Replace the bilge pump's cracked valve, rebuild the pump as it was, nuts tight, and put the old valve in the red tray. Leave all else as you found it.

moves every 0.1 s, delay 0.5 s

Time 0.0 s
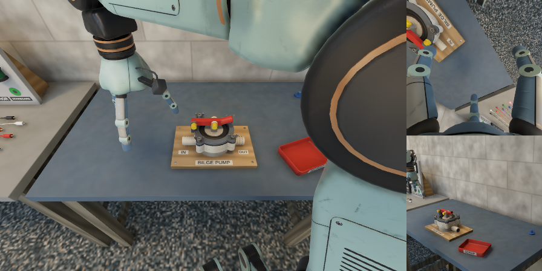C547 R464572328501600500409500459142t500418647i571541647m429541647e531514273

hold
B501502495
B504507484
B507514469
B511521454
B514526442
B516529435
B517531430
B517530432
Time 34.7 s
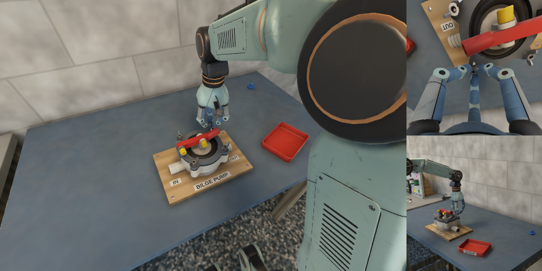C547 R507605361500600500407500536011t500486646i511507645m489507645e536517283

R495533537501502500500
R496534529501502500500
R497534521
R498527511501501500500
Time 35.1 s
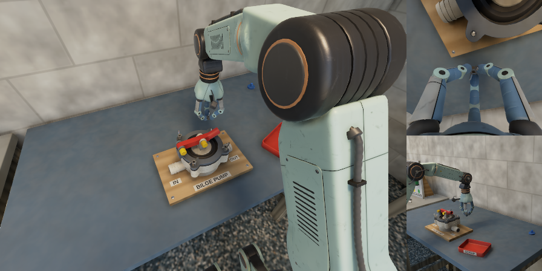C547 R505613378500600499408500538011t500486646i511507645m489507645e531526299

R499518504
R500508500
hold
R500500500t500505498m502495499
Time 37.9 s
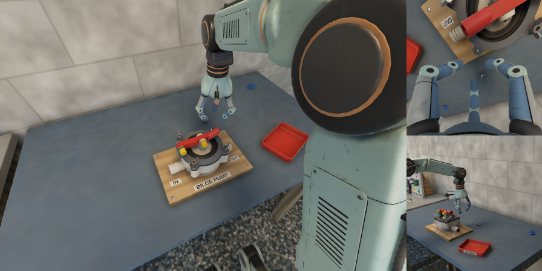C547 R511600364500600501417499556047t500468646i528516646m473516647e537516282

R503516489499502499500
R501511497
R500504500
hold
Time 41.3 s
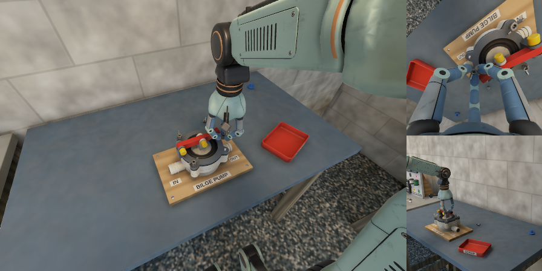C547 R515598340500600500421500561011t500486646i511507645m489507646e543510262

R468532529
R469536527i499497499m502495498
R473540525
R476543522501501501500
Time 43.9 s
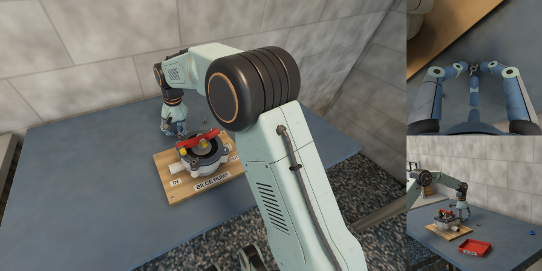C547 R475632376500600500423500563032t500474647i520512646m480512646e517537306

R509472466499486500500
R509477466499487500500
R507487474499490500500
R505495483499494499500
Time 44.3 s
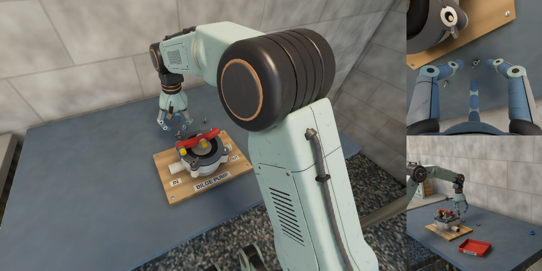C547 R476617371500600500414499550047t500468647i527516647m473516647e521529298

R502499491499497499500
hold
R500500500500500500500
hold
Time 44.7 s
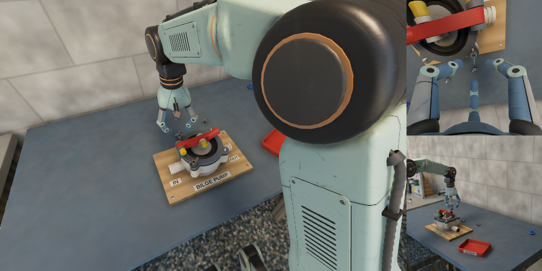C547 R480603354499600501404499528048t500468647i527516647m472516647e529519284

hold
R500504501500493500500t500512500i490494500m510494500
R500508501500486500500
R500509500500483500500t500513500i489494500m511494500
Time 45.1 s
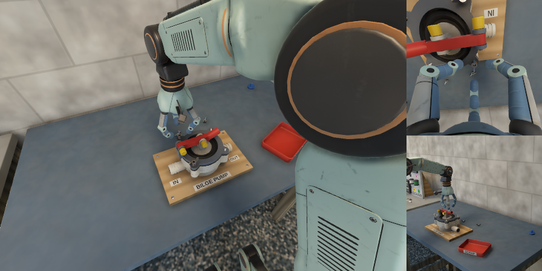C547 R482601349500600500403500522048t500468647i527516647m472516647e531517281

R500510499500483500500t500506500i494497500
R500512500500489500500t500505498i494497497m506497497
R500514500500495500500t500506498i493496497m507496497
R500513499t500505498
R501511497
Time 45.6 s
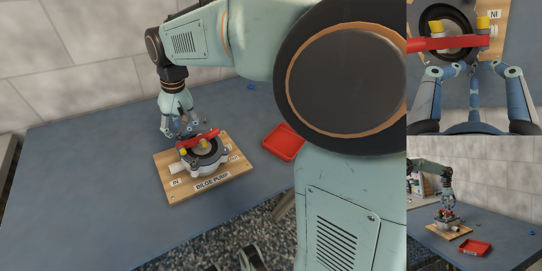C547 R482603350500600500401500512032t500477647i521512647m479512647e530517281

hold
hold
Rm502497499
Ri501497500
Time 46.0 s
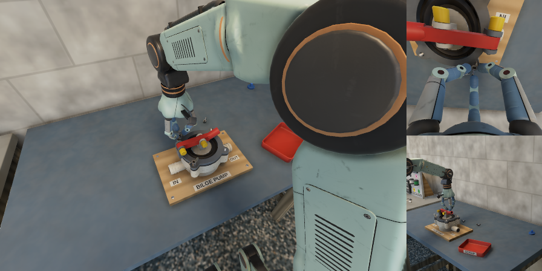C547 R481606350499600501400499495017t500484646i514508645m485508644e530517281

hold
hold
hold
R500502500500499500500
R500500500500493500500
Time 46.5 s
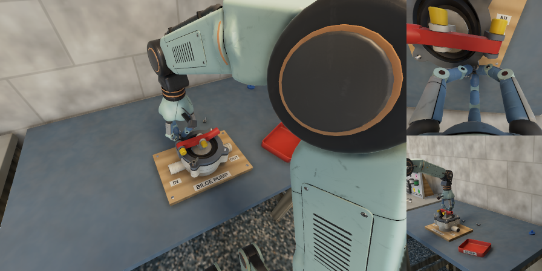C547 R481608350500600500400500494009t500487645i509507644m489508644e530518282

R500497500500488500500
R500492500500490500500
R497489501500494500500
R487495507500501500500t500501500i498499499m502498500
R475506513500508500500t500501500
R467520517500513500500t500501500m501500500
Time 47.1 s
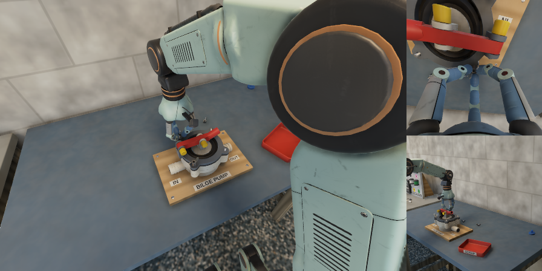C547 R481608350500600500401500487009t500487645i510507644m489507644e530518282

R461534522500515501500
R455552529500515502500
R460557525499514502500
R475542512501514502500i499499500
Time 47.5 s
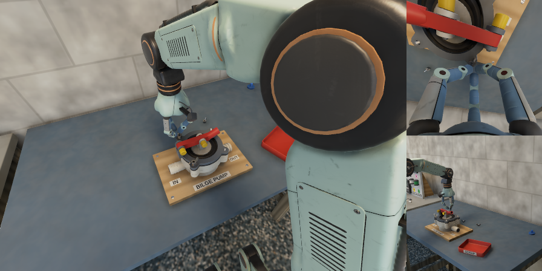C547 R477605352500600500401500483006t500488645i510505644m491505644e528518283

R484537507502513502500t500497501i503502502m497502502
R489531506501509502500t500501500i499500500m501499500
R495522503500504501500i499499500
R500510500m503498499
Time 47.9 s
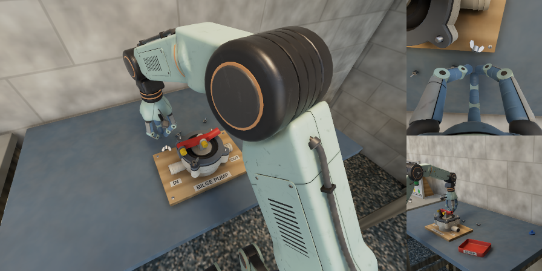C547 R463619359502600499400502506005t500488645i509505644m491505644e518528293

Rt500498501i502501501m499501501
Rt500501500i498499500m502499500
Rt500499501i501501501m499501501
Rt500502499i497498499m503499499
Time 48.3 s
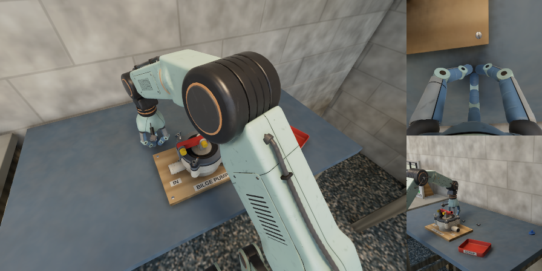C547 R456634362500600500402500521006t500489645i509506644m491505645e510538301

Rt500498501i503502502m496502502
R500496500
R500489500
R500480500t500499501
R500473500
R500478499
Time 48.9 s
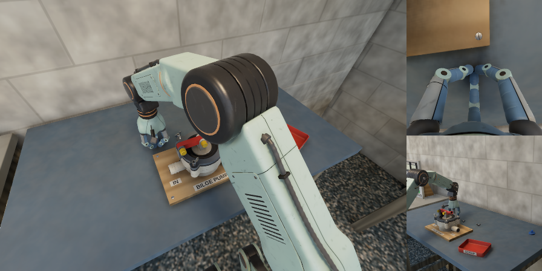C547 R456635363500600500402500521003t500489645i508505645m493505645e509538302

R500490500
hold
hold
R500500500500501500500t500499500i501501500m499501500
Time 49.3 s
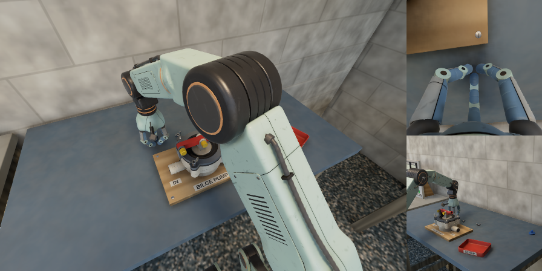C547 R456630363500600500402500521009t500488646i511506646m489506646e510537301

R500494499503507498500t500487500i511507500m489507500
R500487499507512496500t500475500i522512500m479512500
R500484499508515495500t500467500i530517500m471517500
R500484499508515495500t500464500i533519500m467519500
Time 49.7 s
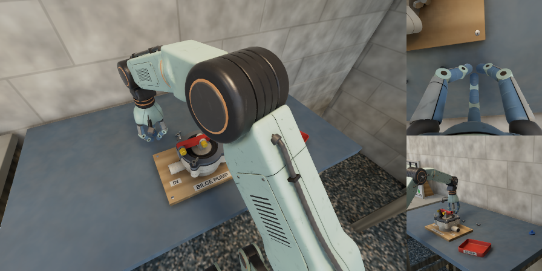C547 R456624363500600500402500521009t500487647i511506646m489506646e511536300

R501485499508515495500t500463500i534519500m466520500
R501485499508515495500t500469500i531518499m469518499
R502484499508516495500
R503485499508516495500t500490499
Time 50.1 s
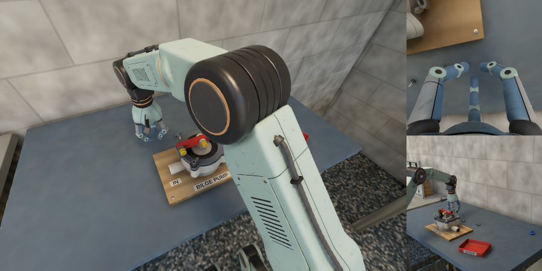C547 R456622363503600505405501531032t500474647i520512647m480512647e511534298

R504486500508515495500
R506487499508515495500
R510492499508515495500
R512497499507515495500
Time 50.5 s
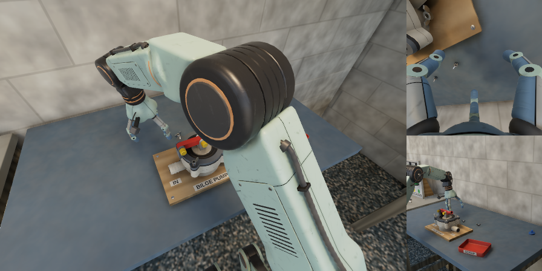C547 R457615363513598515415503552127t500428648i562536648m439536648e510532294

R512502498507515494500
R512507499508515494500
R511511499508515495500
R510512499508515495500
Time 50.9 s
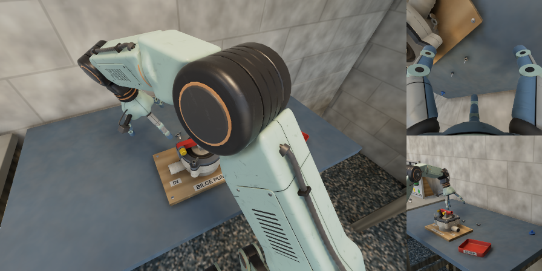C547 R459608362525594523430501571142t500418647i571541646m429541646e508532292

R509513499508515495500
R508514499508516495500
R507514499508516495500
R506514500508515495500
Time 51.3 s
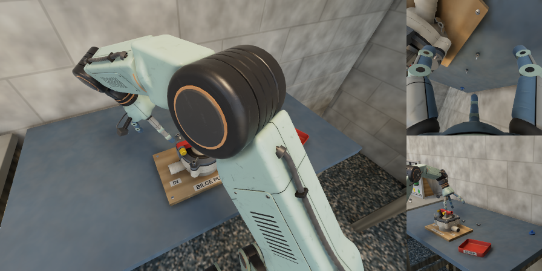C547 R464608362536590526445498584142t500418647i571541646m429541646e507532292

R506514500507514495500
R505512500506513496500
R503507500504508497500
R501503500
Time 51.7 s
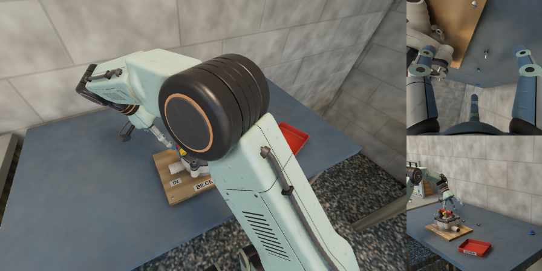C547 R469613362548583527466490593142t500418647i571541646m429541646e503536294

hold
hold
hold
hold
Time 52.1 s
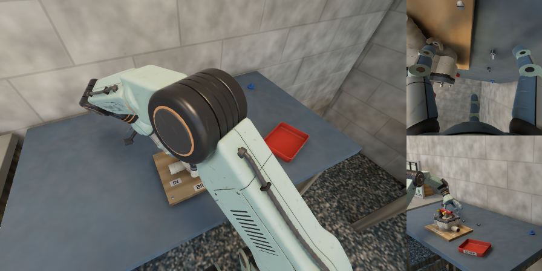C547 R472620361561576523489479597142t500418647i571541646m429541646e499542297

hold
R505503500
R510506501
R511507501
R510506501500500501500
R509505500
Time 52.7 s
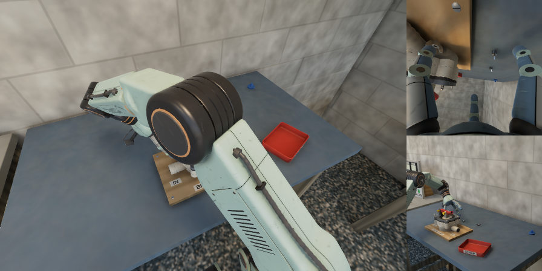C547 R472620361563574523490478597142t500418647i571541646m429541646e498543297

R507504499
R503504500
R501504500
R500504500
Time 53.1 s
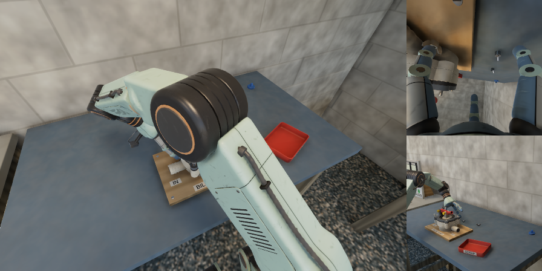C547 R476623362563575523490479597142t500418647i571541646m429541646e499542297

hold
Rt500501500
hold
hold
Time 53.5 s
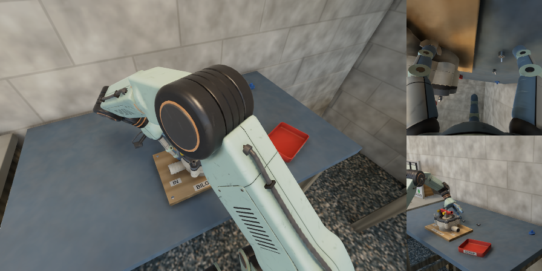C547 R478624362562575522490479597142t500418647i571541646m429541646e501540298

R498502501
R495502502
R493501503502501500500
R492501503502502500500t500503501
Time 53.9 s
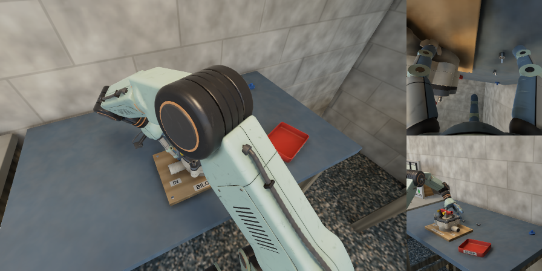C547 R478624361562575521490480598142t500417647i571541646m429541646e501541298

R492502504502504500500
R492501504501505500500
R491500505500508500500t500499500
R490500505501511500500t500499500
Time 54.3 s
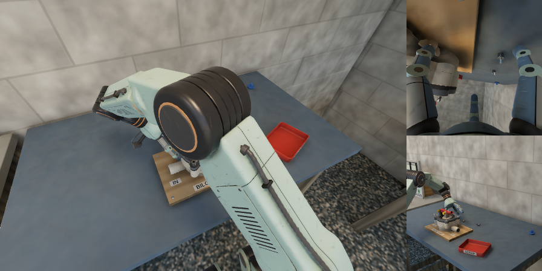C547 R478624362562575522490480598142t500416646i571541646m429541646e500541298

R490500505501513500500
R491500505500513500500
R491500505500512500500
R492500505500511500500
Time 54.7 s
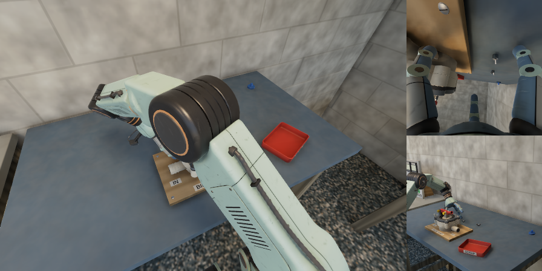C547 R474625363564575518497479598142t500419647i571541646m429541646e497546300

R495500503500507500500
hold
R500498500
R500496500
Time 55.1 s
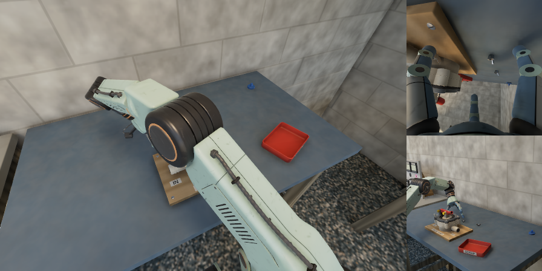C547 R470625365566575506516479596142t500418647i571541646m429541646e493556305

R499492500
R498489500
R497488500
R497489500
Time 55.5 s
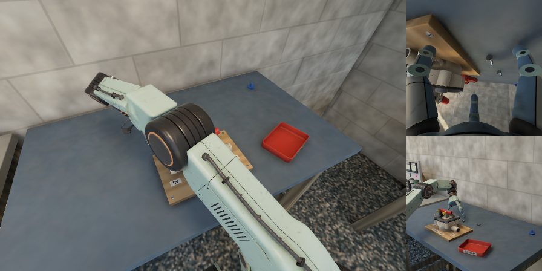C547 R468624366566575500524479595142t500418647i571541646m429541646e490564308

R498493500
hold
R500500500
hold
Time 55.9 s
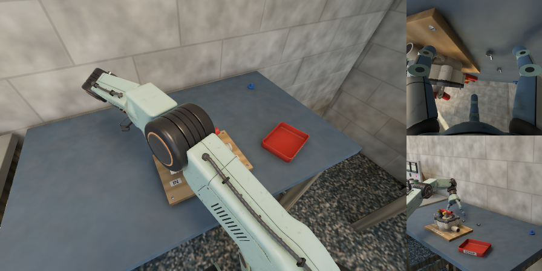C547 R467620366566575500524479595142t500418647i571541646m429541646e490564308

hold
R505502498500494500500
R510504496500488500500
R512504493500485500500
R512505493500484500500
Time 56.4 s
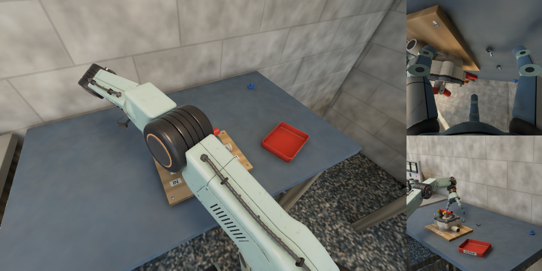C547 R467618366566575500524479595142t500418647i571541646m429541646e489565308

R512505494500485500500
R510504494500486500500
R506502496500492501500
R502501499
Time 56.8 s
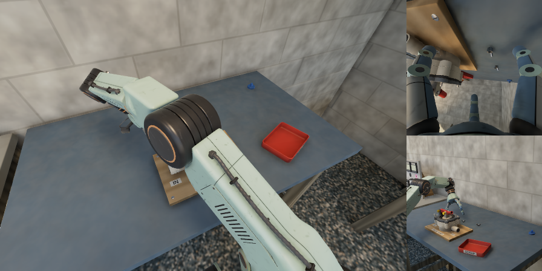C547 R469619365566575508512479597142t500418647i571541646m429541646e492557305

hold
hold
hold
hold
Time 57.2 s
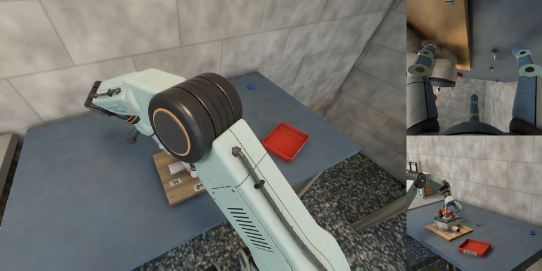C547 R474621363563575522491478597142t500418647i571541646m429541646e498544299

hold
R504502499
R508504498500499499500
R508504498
R507503498
R506503499
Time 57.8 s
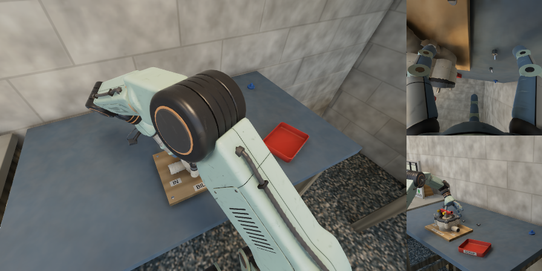C547 R474621363562575522491479597142t500418647i571541646m429541646e499543298

R504502500
R502501500
hold
R499501499
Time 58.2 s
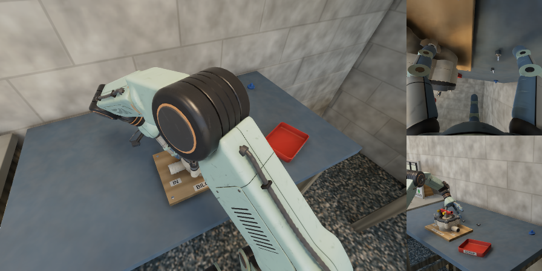C547 R477623362563575523490479597142t500418647i571541646m429541646e500541298

R498501498
R498500498
R498500498
R497500498
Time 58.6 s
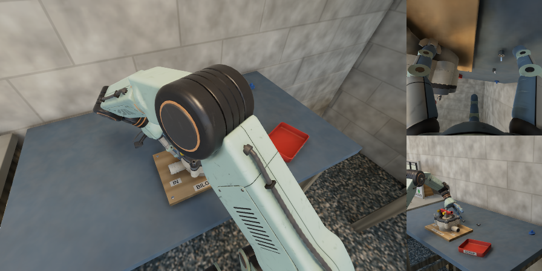C547 R479624362563575523490479597142t500418647i571541646m429541646e501540297

R496500498
R496500498
R497500498
hold
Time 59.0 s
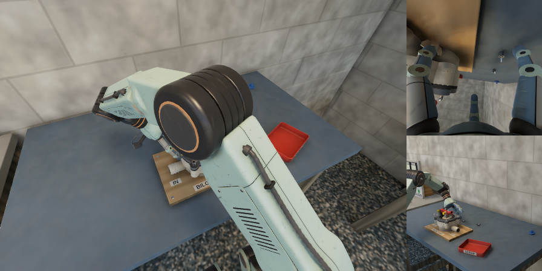C547 R478624361563575523490479597142t500418647i571541646m429541646e501540297

hold
hold
hold
hold
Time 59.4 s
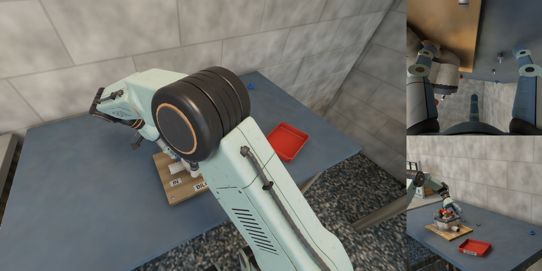C547 R477624360563575523490479597142t500418647i571541646m429541646e500541297

R499501500
R498502500
R497502499
R497501499
R498501499
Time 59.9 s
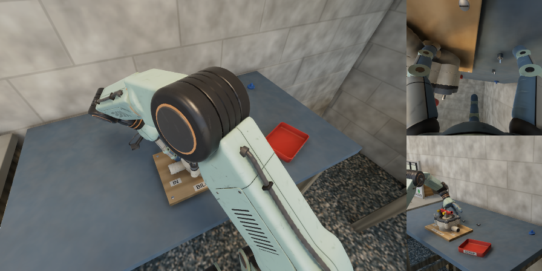C547 R476624360563575523490479597142t500418647i571541646m429541646e500541297

R498502499
R497502499
R497502499
hold
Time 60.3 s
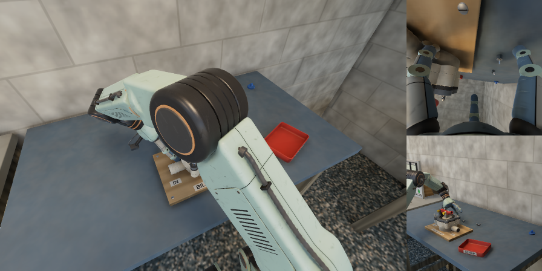C547 R475624360563575523490479597142t500418647i571541646m429541646e499541297

hold
hold
hold
hold
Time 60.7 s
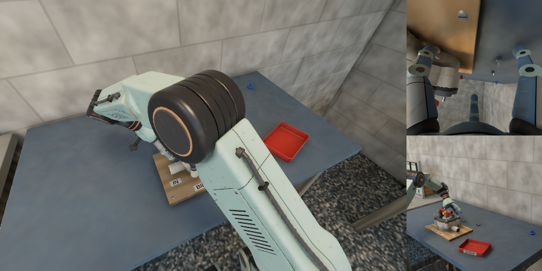C547 R474625360563575523490479597142t500419647i571541646m429541646e498542297

R498500500
R496500499
R495499498
R495498499
